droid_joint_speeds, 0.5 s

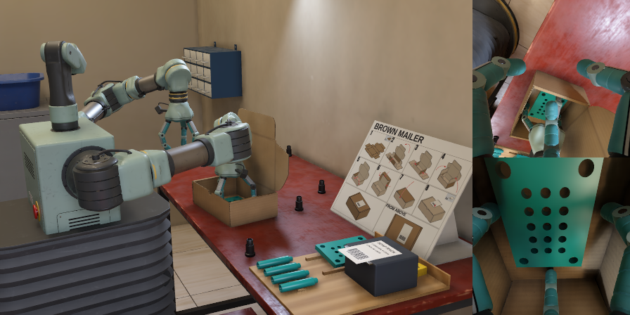R joints 94 -9 -97 62 -115 103 69, 520 121 19, -1 0 -100, -86 50 0, 124, tips 0 -70 146, 60 35 147, -61 35 147. L joints 105 57 -82 108 -126 136 59, 440 311 170, 0 0 -100, 55 83 0, 67, tips 0 41 144, 36 -20 144, -36 -20 144. Torso joints 182. Base. Camera -209 -1326 604, 44 86 -26, 88 -47 -3

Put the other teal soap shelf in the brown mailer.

[0.30, -0.01, 0.05, -0.08, 0.15, 0.23, -0.17, 0.10, 0.000, -0.006, 0.000, 0.004, 0.005, 0.000, -0.006, 0.003, 0.000, 0.00, 0.00, 0.00, 0.00, 0.00, 0.00, 0.00, 0.53, 0.000, 0.000, 0.000, 0.000, 0.000, 0.000, 0.000, 0.000, 0.000, 0.000, 0.000, 0.000, 0.000]
